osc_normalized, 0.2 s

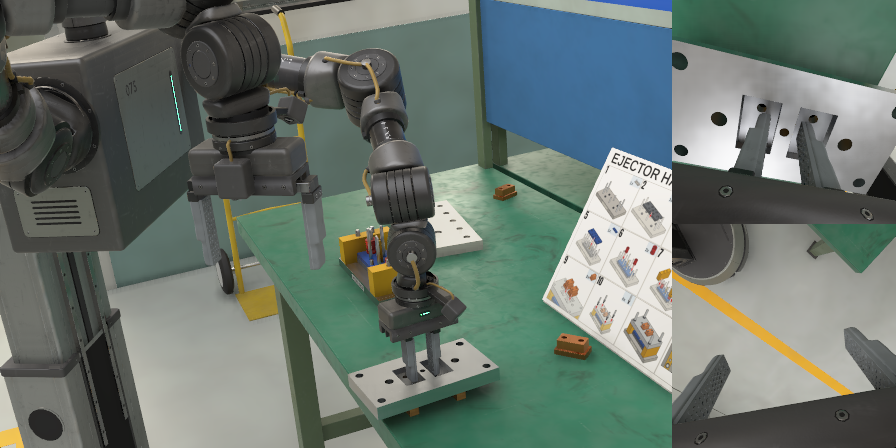R 411 -390 1221, 0 0 -100, 99 -13 0, 110. L 506 -28 865, 0 0 -100, -82 -57 0, 27. Base. Camera 704 -1190 1568, -24 90 -36, 97 21 -11

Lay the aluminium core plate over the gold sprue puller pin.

[0.000, 0.000, 0.000, 0.000, 0.000, 0.000, -1.00, 0.002, -0.002, -0.003, 0.000, 0.000, 0.000, 0.86, 0.000, 0.000, 0.000]
